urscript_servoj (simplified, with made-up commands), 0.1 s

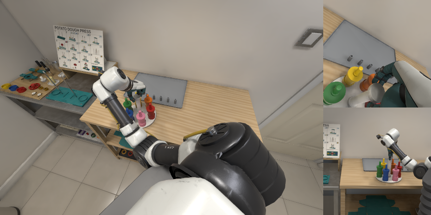R joints 31 -7 98 -46 -110 54, 483 -289 172, 0 0 -100, 27 -96 1, 38, tips 14 18 124, 24 70 125, 6 71 126, -10 41 57, -22 41 51. Torso joints 400. Base. Head -44 50. Camera 53 -57 648, 45 -45 -77, -70 -72 1
servoj([0.5436, -0.1263, 1.7027, -0.8075, -1.9268, 0.9391])
rq_move(155)
set_thumb([0.014, 0.018, 0.124])
set_index([0.024, 0.070, 0.125])
set_middle([0.006, 0.071, 0.126])
set_ring([-0.010, 0.041, 0.057])
set_little([-0.022, 0.041, 0.051])
set_torso([0.400])
set_base([0.000, 0.000, 0.0000])
set_head([-0.7709, 0.8680])

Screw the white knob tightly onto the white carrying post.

servoj([0.4573, -0.0582, 1.9065, -0.5261, -1.8312, 0.5419])
rq_move(124)
set_thumb([0.014, 0.014, 0.124])
set_index([0.024, 0.078, 0.125])
set_middle([0.006, 0.078, 0.125])
set_ring([-0.010, 0.041, 0.060])
set_little([-0.021, 0.039, 0.054])
set_base([0.000, 0.000, -0.0003])
